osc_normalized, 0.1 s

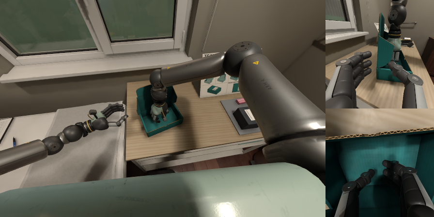R 496 -19 40, 0 0 -100, -32 95 0, 19, tips 0 -21 147, 23 15 147, 0 15 146, -23 15 146. L 473 179 156, 46 -88 -8, -89 -46 -7, 38, tips 0 29 145, 23 -28 147, 0 -27 146, -23 -27 147. Base. Head -5 55. Camera 128 -3 669, 57 -5 -82, -9 -100 0

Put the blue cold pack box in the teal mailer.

[-0.055, -0.047, 0.113, 0.000, 0.000, 0.000, 0.76, 0.000, 0.010, -0.004, 0.000, 0.000, 0.000, 0.000, 0.000, 0.000, 0.000, 0.000, 0.000, -0.004, -0.001, 0.002, 0.000, 0.000, 0.000, 0.40, 0.000, 0.000, 0.000, 0.000, 0.000, 0.000, 0.000, 0.000, 0.000, 0.000, 0.000, 0.000, 0.000, 0.000, 0.000, 0.000, 0.000]
